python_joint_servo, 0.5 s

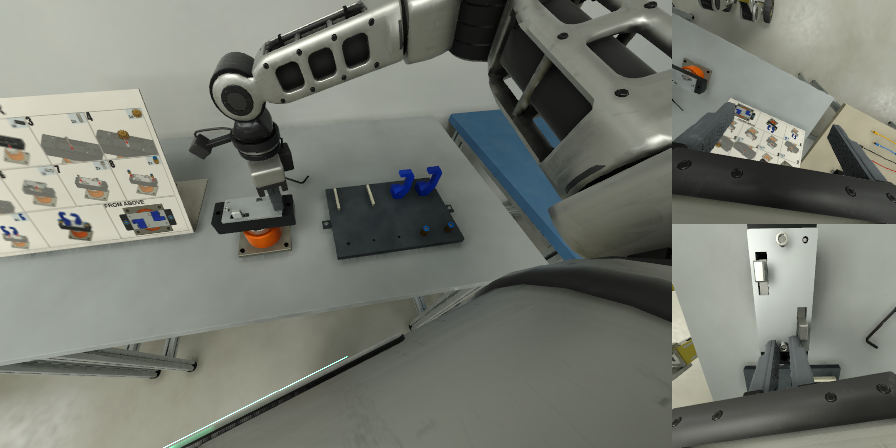R joints 103 18 -110 96 102 -73 166, 429 -35 121, 0 0 -100, 100 -3 0, 13. L joints 2 142 16 78 141 -111 5, 325 393 495, 0 0 -100, 0 100 0, 110. Torso joints 455. Base. Head -23 54. Camera 107 -28 458, 54 -23 -81, -39 -92 0
right.servo_j([1.803, 0.317, -1.920, 1.673, 1.773, -1.276, 2.890])
right.gripper.move(0.013)
left.servo_j([0.035, 2.472, 0.274, 1.365, 2.461, -1.936, 0.085])
left.gripper.move(0.110)
torso.move(0.455)
base.move(0.000, 0.000, 0.000)
head.move(-0.401, 0.950)

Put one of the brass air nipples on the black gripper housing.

right.servo_j([1.846, 0.412, -1.886, 1.765, 1.788, -1.326, 2.726])
head.move(-0.398, 0.948)
